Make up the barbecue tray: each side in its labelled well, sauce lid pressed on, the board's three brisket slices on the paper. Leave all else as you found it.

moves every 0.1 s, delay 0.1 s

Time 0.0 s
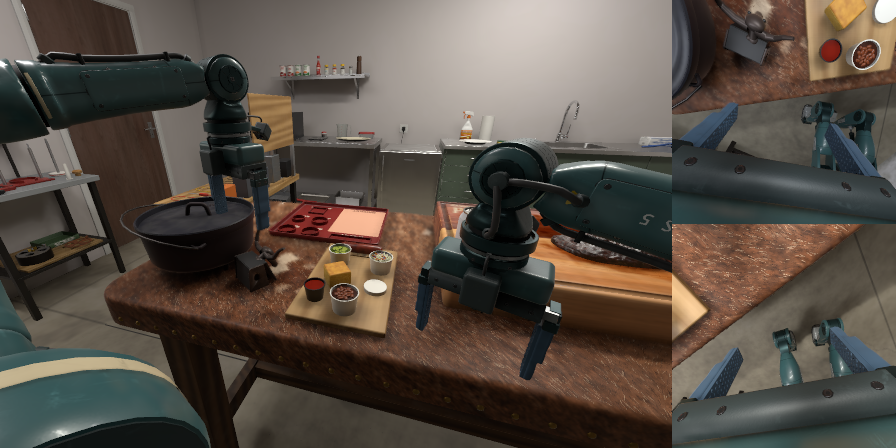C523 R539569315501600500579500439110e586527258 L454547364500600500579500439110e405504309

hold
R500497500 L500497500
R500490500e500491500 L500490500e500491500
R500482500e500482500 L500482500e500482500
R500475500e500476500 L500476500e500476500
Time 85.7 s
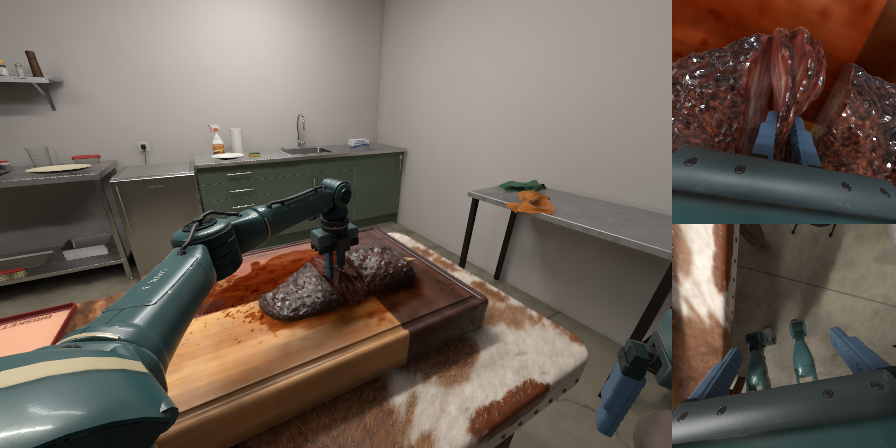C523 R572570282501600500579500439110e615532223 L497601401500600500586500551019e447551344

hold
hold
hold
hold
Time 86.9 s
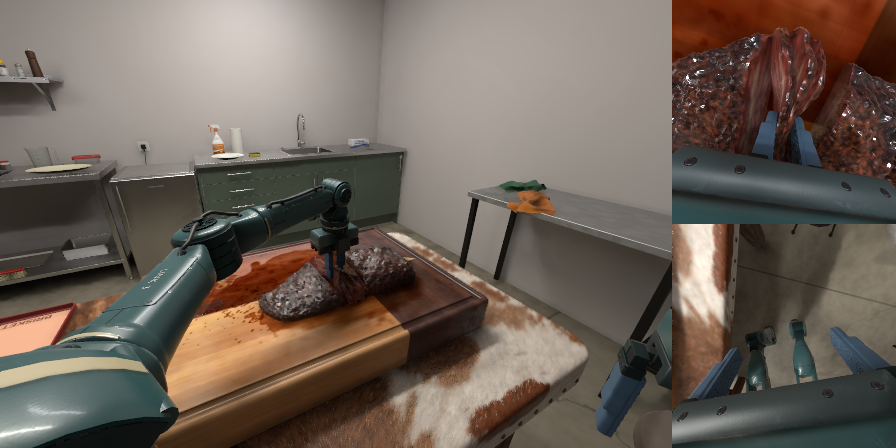C523 R572570282501600500579500439110e615532223 L497601401500600500586500551019e447551344

hold
hold
hold
hold
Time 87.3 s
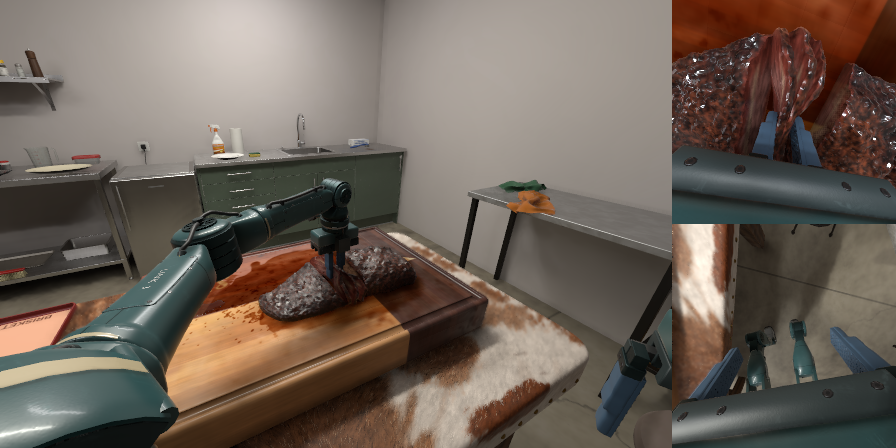C523 R572570282501600500579500439110e615532223 L497601401500600500586500551019e447551344

hold
hold
hold
hold
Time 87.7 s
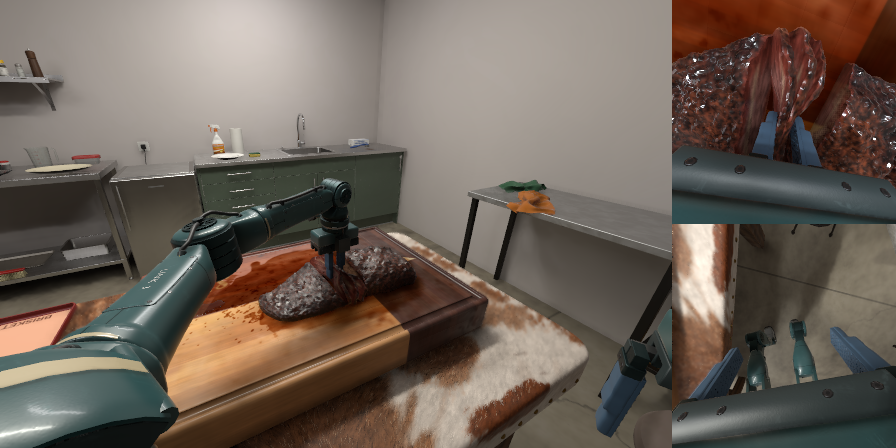C523 R572570282501600500579500439110e615532223 L497601401500600500586500551019e447551344

hold
hold
hold
L500494501e499493500
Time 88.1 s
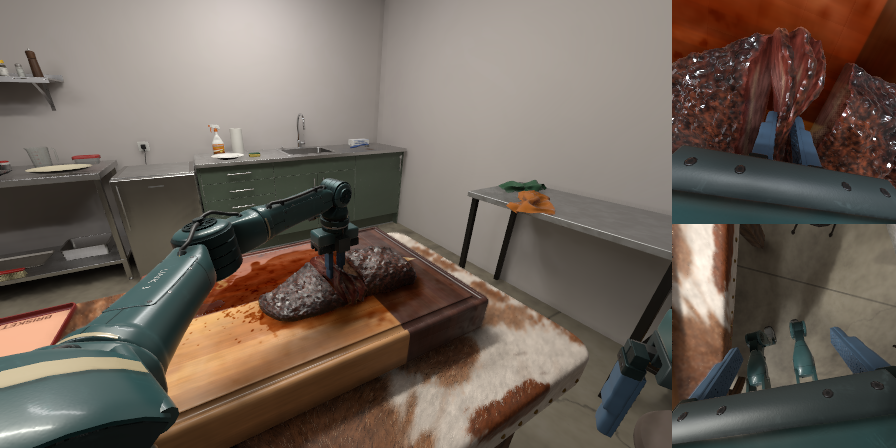C523 R572570282501600500579500439110e615532223 L497601401500600500586500551019e447551344

L500485500
L500476500
L499467499
L496458498
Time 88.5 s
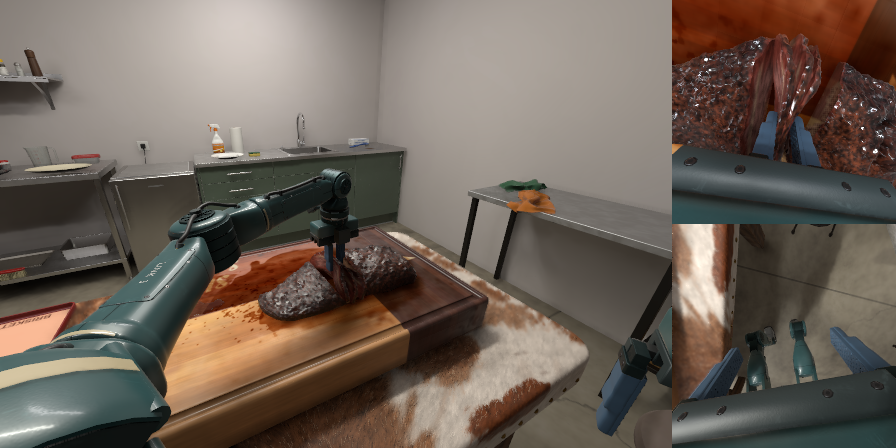C523 R572569282501600500579500439110e615531223 L497592400500600500586500551018e447546344

L492454496
L480459494499501500500
L467468494
L454483494
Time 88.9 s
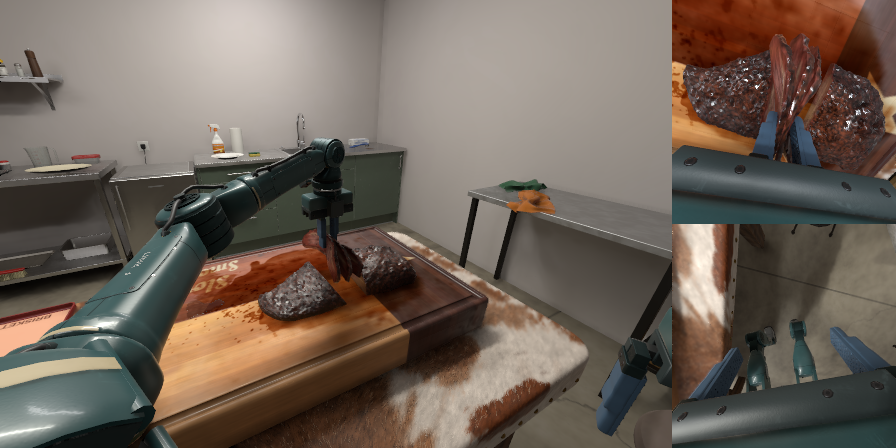C523 R572570282501600500579500439110e615531223 L491577399500600500587500550018e445541343

L447494494500501500500
L443500493e454502487
L443500493500501500500
L443500494
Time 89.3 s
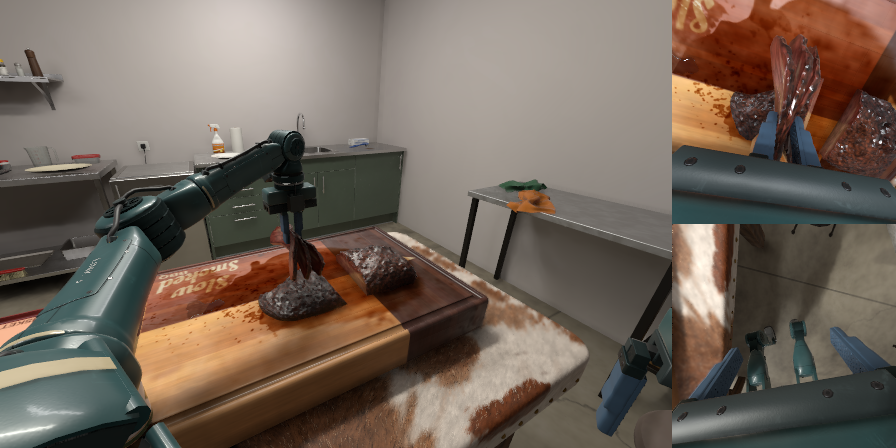C523 R572570282501600500579500439110e615532223 L469574397500600500587500549018e428541339

L443501494499501500500
L443501494499502500500
L444501494
L443502494500501500500
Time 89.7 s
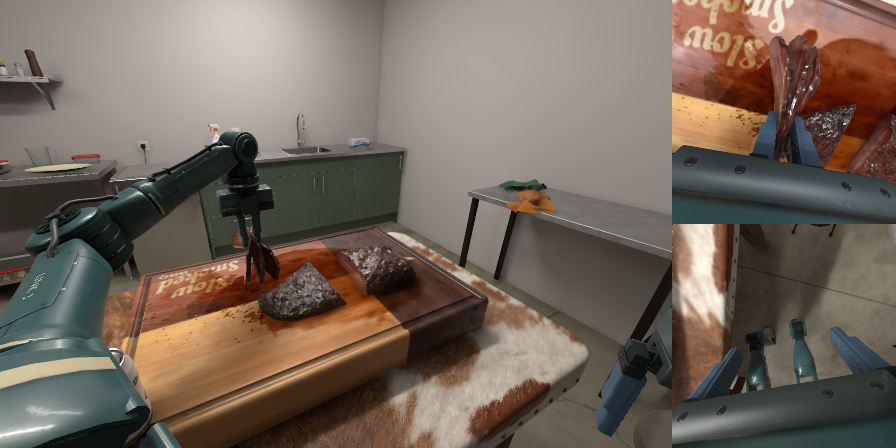C523 R572570282501600500579500439110e615532223 L445575395500600500588500547018e412543332

L444503494500501500500
L444505494
L444508494500501500500
L445510494
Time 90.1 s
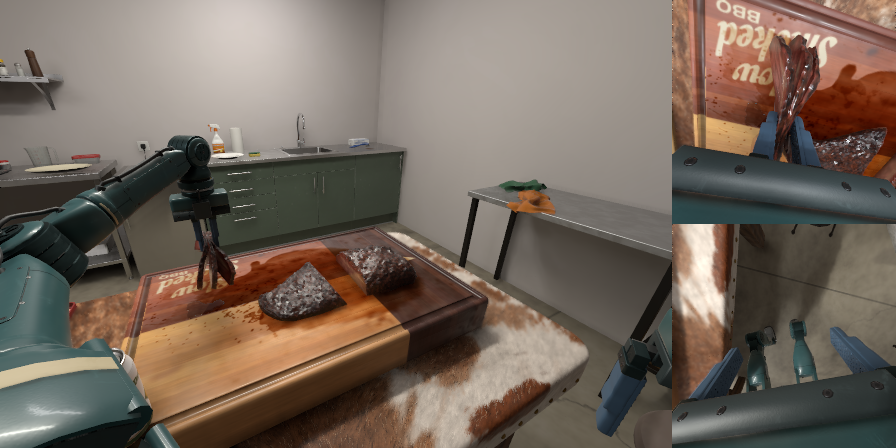C523 R572570282501600500579500439110e615532223 L418577392501600500589500546018e400545323

L445512494500501500500
L445515494
L446518494500501501500
L448519494
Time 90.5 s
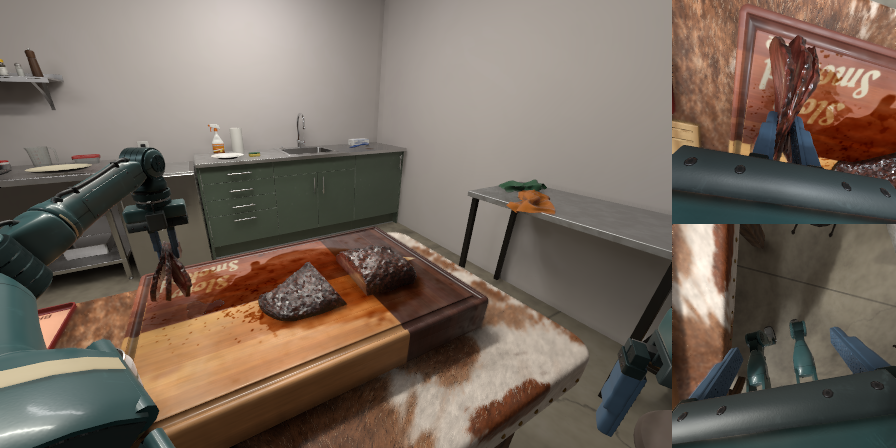C523 R572570282501600500579500439110e615532223 L395583390501600500590500544018e394546317

L449518495
L459514496501501500500
L473509497
L487504498
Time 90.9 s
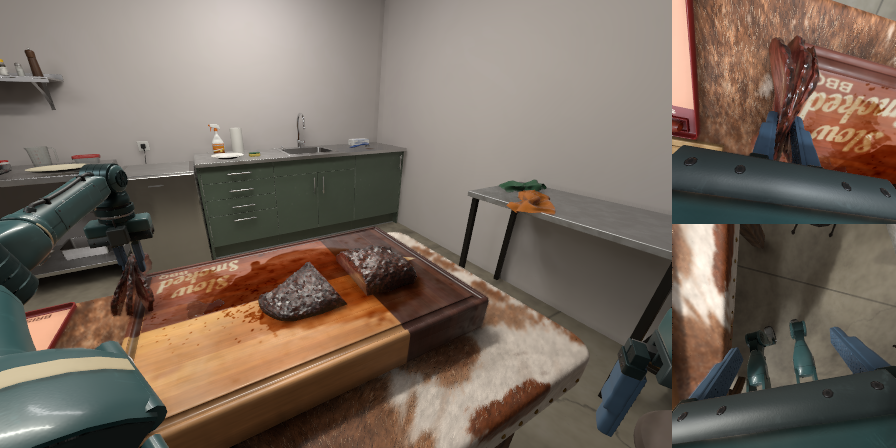C523 R572570282501600500579500439110e615532223 L379590389501600500590499543018e393547315

hold
hold
L500499500
hold
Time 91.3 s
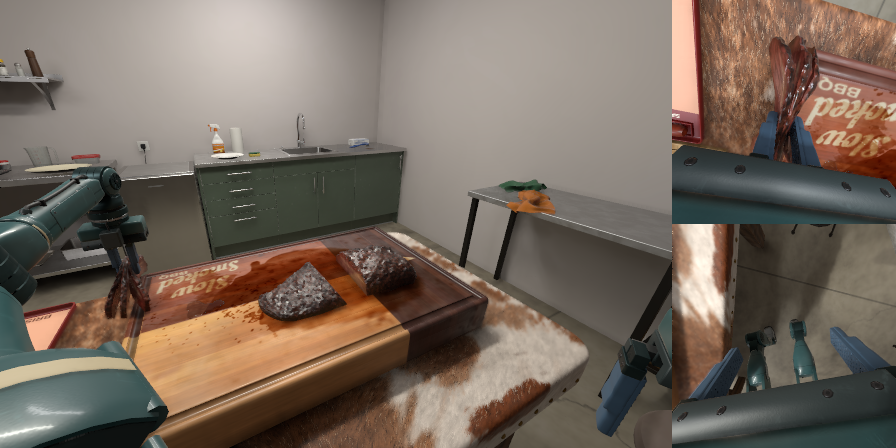C523 R572570282501600500579500439110e615532223 L377590388500600500590500543018e393547315

hold
B499501500
B498501500
B496502500
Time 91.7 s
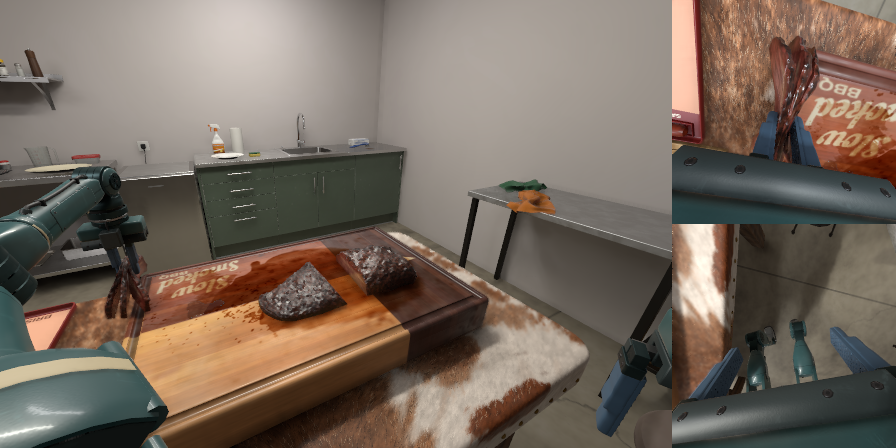C523 R572570282501600500579500439110e615532223 L377590388500600500590500543018e393547315

B495503500
B494504500
B493504500
B492504500
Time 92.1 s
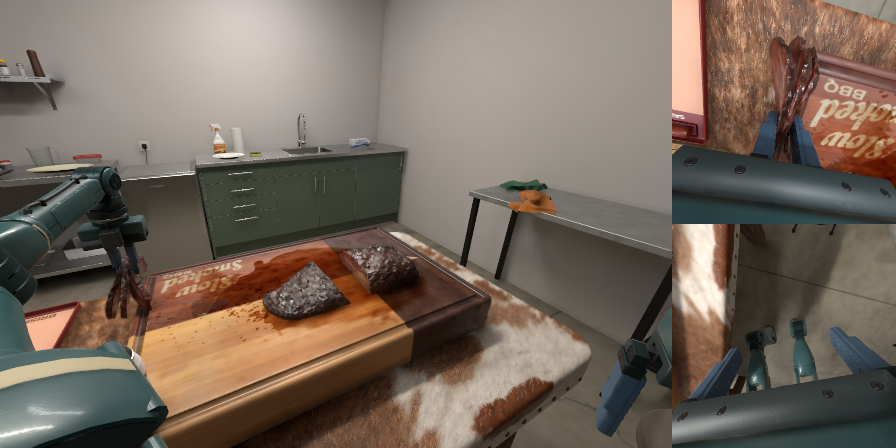C523 R572570282501600500579500439110e615532223 L377590388500600500590500543018e393547315

B491504500
B491505500
B491505500
B491505500
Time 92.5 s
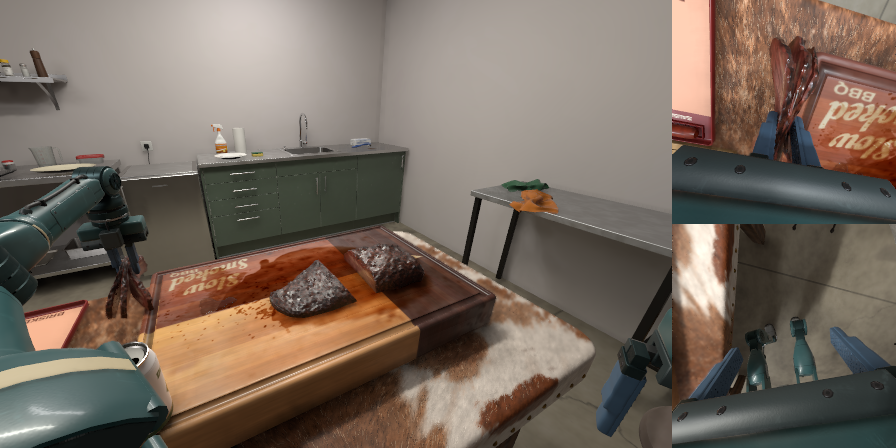C523 R572570282501600500579500439110e615532223 L377590388500600500590500543018e393547315

B491505500
B491505500
B492504500
B494504500
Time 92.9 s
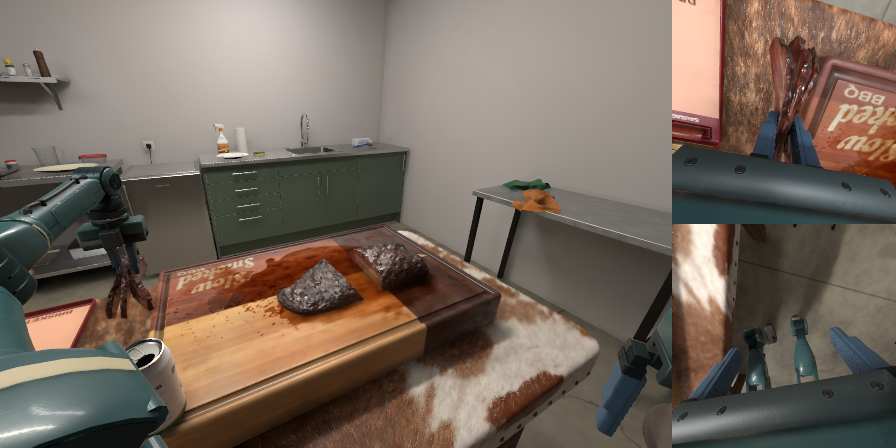C523 R572570282501600500579500439110e616532223 L377590388500600500590500543018e393547315

B495503500
B496502500
hold
B498501500
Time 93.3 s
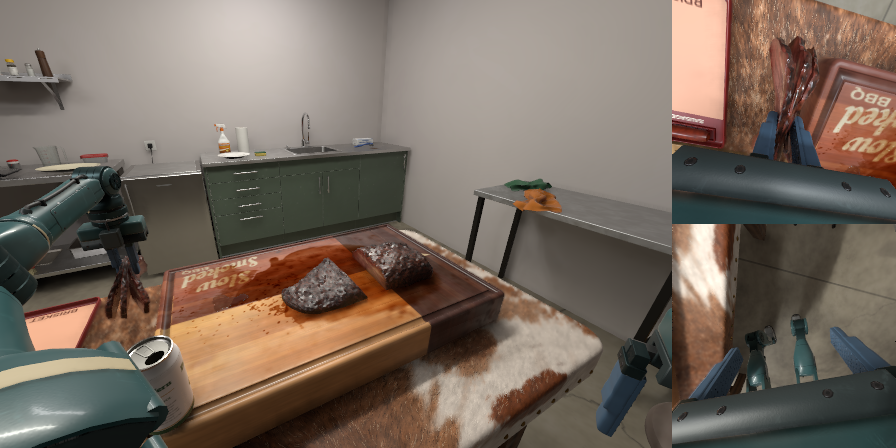C523 R572570282501600500579500439110e615532223 L377590388500600500590500543018e393547315

B492505500
B481511500
B468518500
B456524500
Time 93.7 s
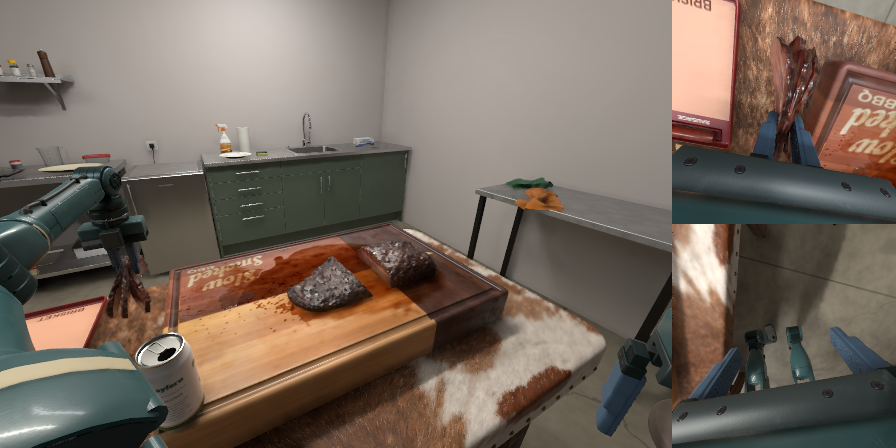C523 R572570282500600500579500439110e616532223 L377590388500600500590500543018e394547316

B448529499
B445531499
B446530500
B451527500
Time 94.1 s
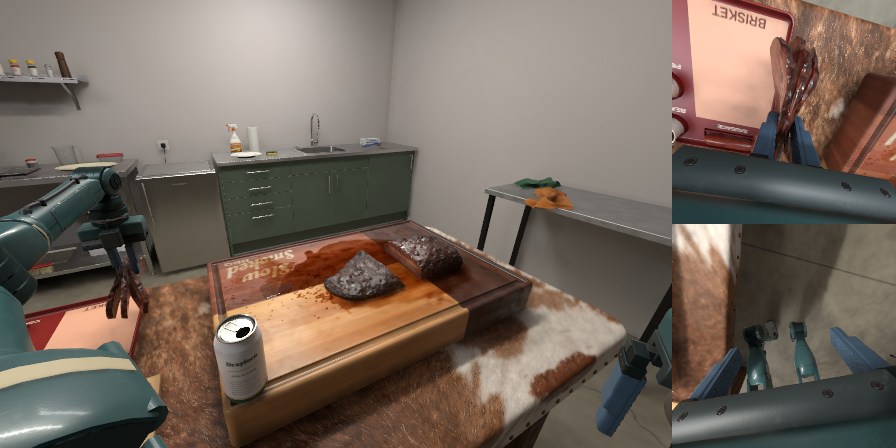C523 R572570282501600500579500439110e615532223 L377590388500600500590499543018e393547315

B459523500
B470517500
B483509500
hold
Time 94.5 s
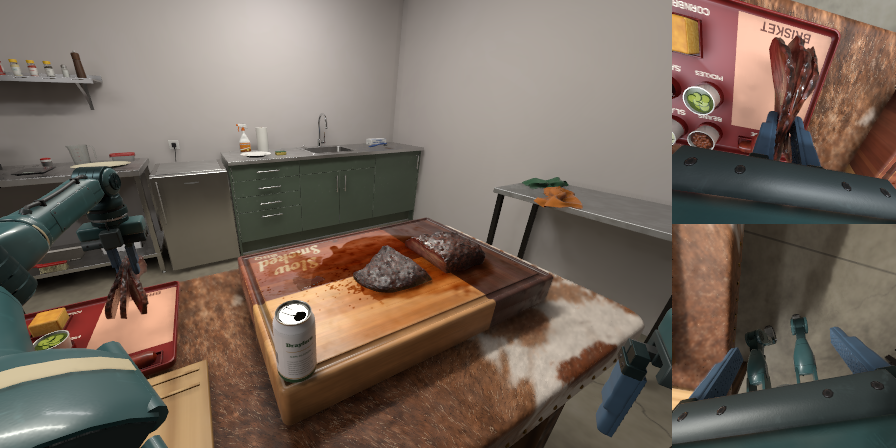C523 R572569282501600500579499439110e617532224 L377591388501600500590499543018e395547316

hold
hold
hold
hold
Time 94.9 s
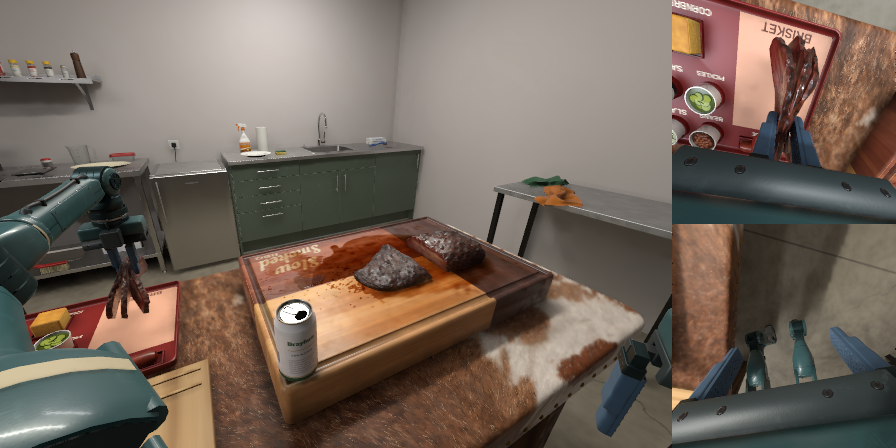C523 R572570282501600500579500439110e615532223 L377590388500600500590500543018e393547315

hold
hold
L500500500
hold
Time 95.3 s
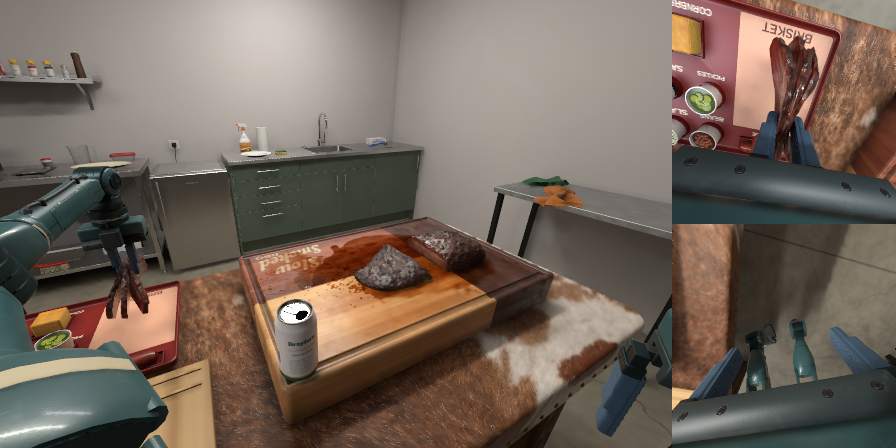C523 R572570282501600500579500439110e615532223 L377590388500600500590500543018e393547315

L500505500
L499514501
L497526503
L497535505
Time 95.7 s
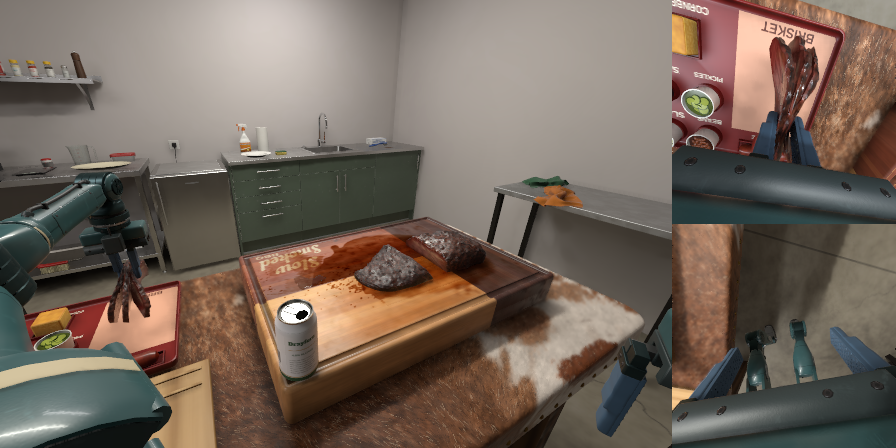C523 R572570282501600500579500439110e615532223 L377595389500600500590500543018e393547315

L497538505
L498537504
L498531502
L498524501500499501507
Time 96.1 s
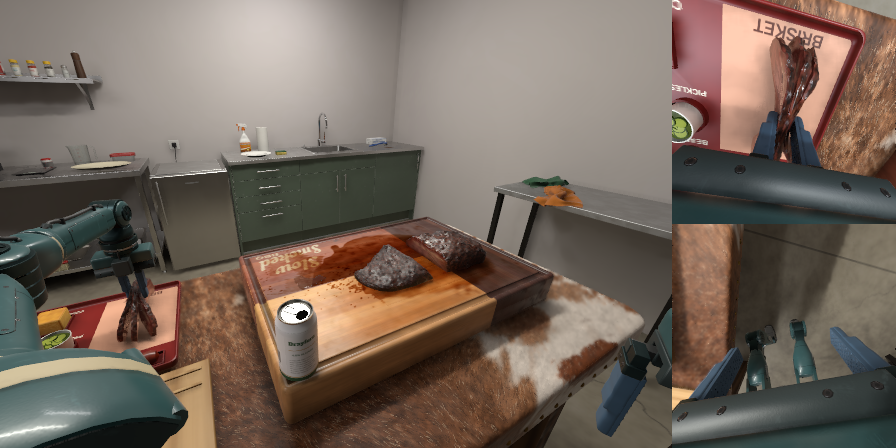C523 R572570282501600500579500439110e615532223 L376611390501600500590500543018e395548318

L495518498
L492512496500500500516
L491507495
L491505495500500500519
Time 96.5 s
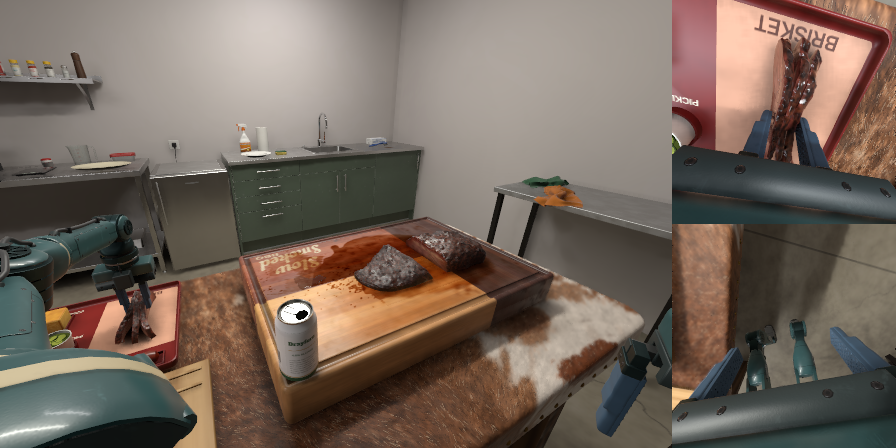C523 R572570282501600500579500439110e615532223 L373618390500600500590500544034e396550319

L493503496
L494502497500500500537
hold
hold
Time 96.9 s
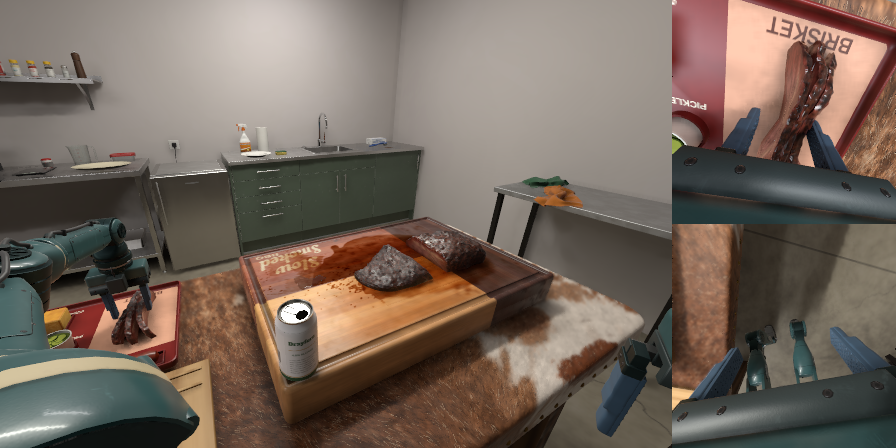C523 R572570282501600500579500439110e615532223 L370619388500600500590500544063e396550319

L500500500
hold
hold
L500491500
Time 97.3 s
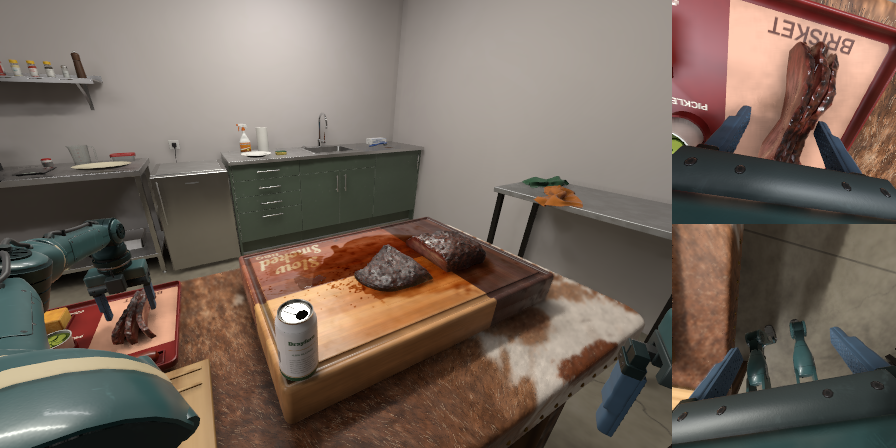C523 R572570282501600500579500439110e615532223 L370619388500600500590500544080e396550319

L500479500
L500463500
L499453498
L496449493
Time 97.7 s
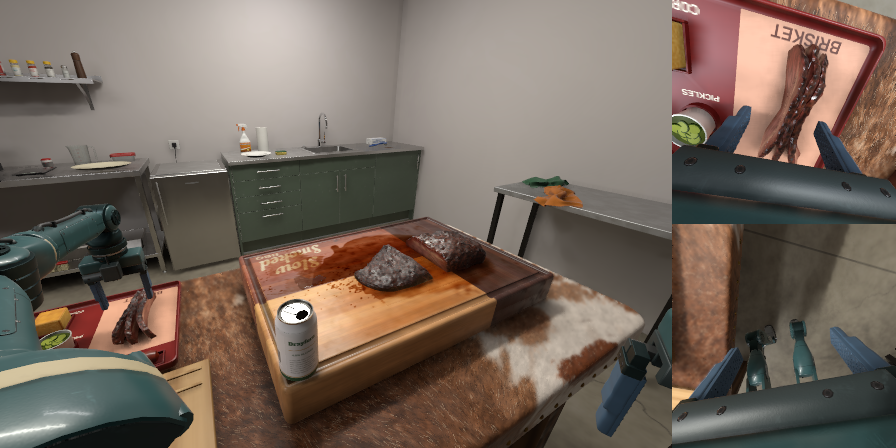C523 R572570282501600500579500439110e615532223 L370605388500600500590500544080e394548316

L490451486
L483458477
L477467470
L479477472e486501481
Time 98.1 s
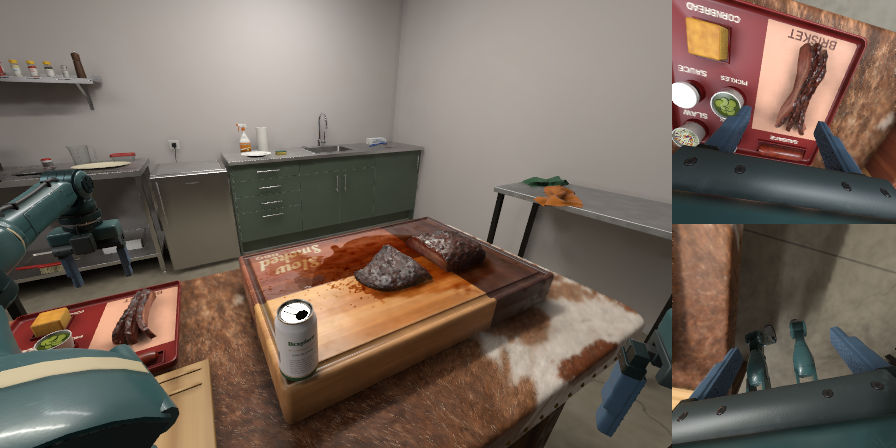C523 R572570282501600500579500439110e615532223 L364587380500600500590500544080e389546309

L485485480
L493493490
hold
hold
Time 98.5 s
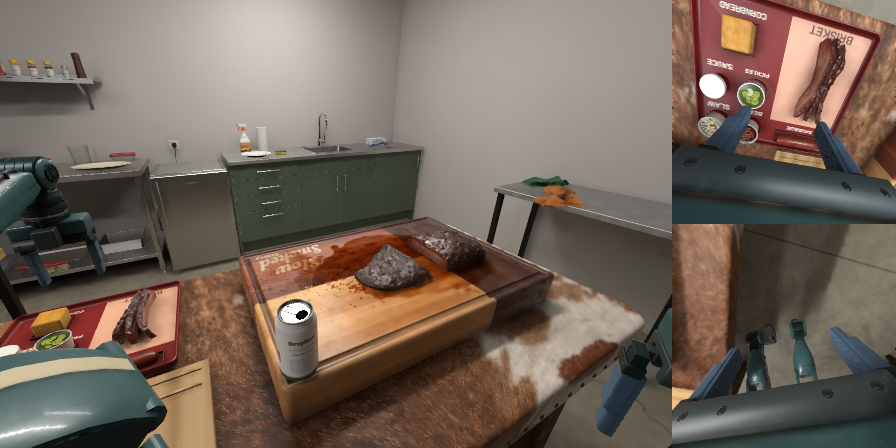C523 R572570282501600500579500439110e615532223 L360583374500600500590500544080e386546306

hold
hold
hold
hold
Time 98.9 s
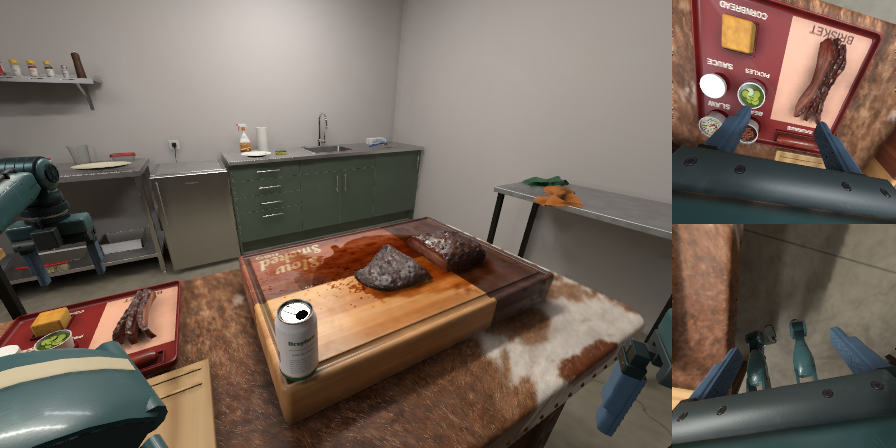C523 R572570282501600500579500439110e615532223 L360583374500600500590500544080e386546306

hold
hold
hold
hold
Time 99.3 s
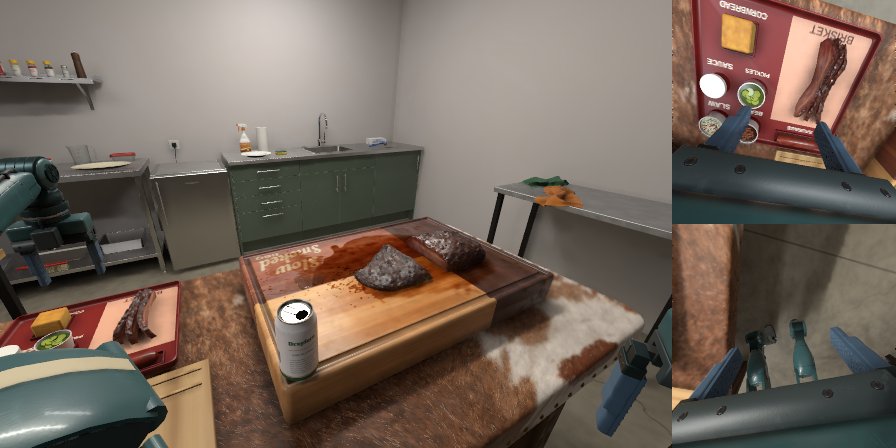C523 R572570282501600500579500439110e615532223 L360583374500600500590500544080e386546306

hold
hold
hold
hold
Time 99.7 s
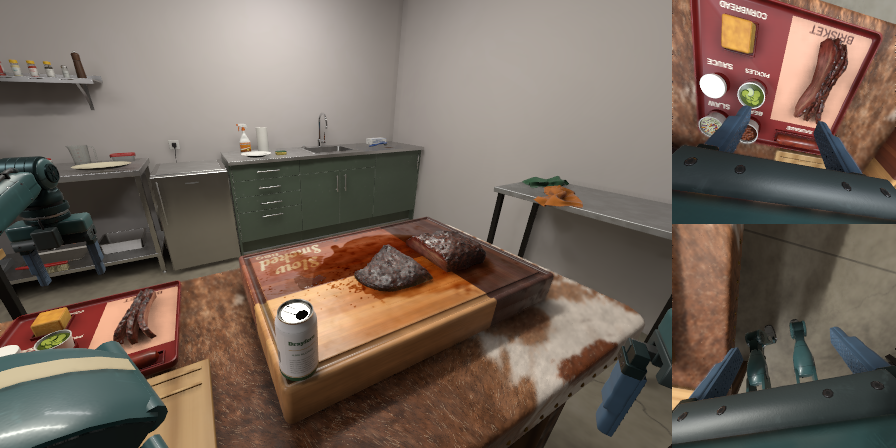C523 R572570282501600500579500439110e615532223 L360583374500600500590500544080e386546306

hold
hold
hold
hold
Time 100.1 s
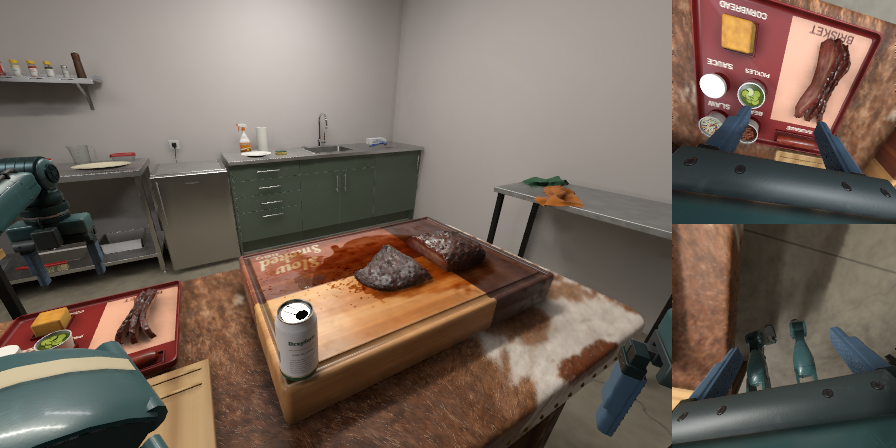C523 R572570282501600500579500439110e615532223 L360583374500600500590500544080e386546306

done
